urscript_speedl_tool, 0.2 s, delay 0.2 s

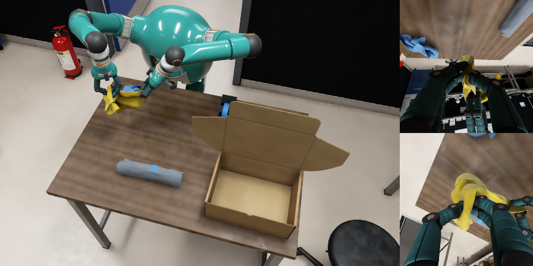R -342 911 869, -1 100 -3, 92 2 40, 0, tips 0 -8 143, 12 8 145, -12 9 145. L -222 943 890, -59 80 -5, -10 -14 -99, 0, tips 0 1 143, 12 -4 147, -12 -6 147. Base. Camera 1184, 1 80 60, 100 -1 0

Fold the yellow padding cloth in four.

speedl(in_tool([0.017, 0.004, 0.006, 0.03, 0.00, -0.20]), a=5) # right
rq_move(255) # right
set_thumb([0.000, 0.000, 0.000]) # right
set_index([0.000, 0.000, 0.000]) # right
set_middle([0.000, 0.000, 0.000]) # right
speedl(in_tool([-0.009, 0.025, -0.048, -0.34, 0.44, 0.18]), a=5) # left
rq_move(255) # left
set_thumb([0.000, 0.000, 0.000]) # left
set_index([0.000, 0.000, 0.000]) # left
set_middle([0.000, 0.000, 0.000]) # left
set_base([0.000, 0.000, 0.00])
